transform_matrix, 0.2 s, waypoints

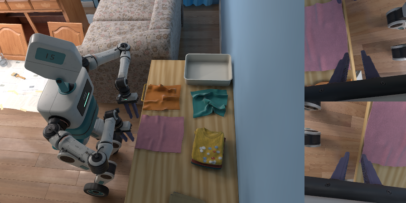R 361 -86 52, 21 0 -98, 98 1 21, 34. L 362 85 52, 20 -30 -93, -98 1 -21, 34. Base. Camera 777 -846 1493, -17 58 -79, 98 14 -11
right matrix: -0.008 0.977 0.212 0.361 1.000 0.009 -0.004 -0.086 -0.005 0.212 -0.977 0.052; gripper: 0.034
left matrix: -0.069 -0.978 0.199 0.362 -0.953 0.006 -0.304 0.085 0.296 -0.210 -0.932 0.052; gripper: 0.034
base: 0.000 0.000 0.000

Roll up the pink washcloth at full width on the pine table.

right matrix: -0.036 0.956 0.293 0.369 0.997 0.012 0.082 -0.084 0.075 0.294 -0.953 0.048
left matrix: -0.084 -0.957 0.278 0.370 -0.960 0.003 -0.280 0.082 0.267 -0.290 -0.919 0.049
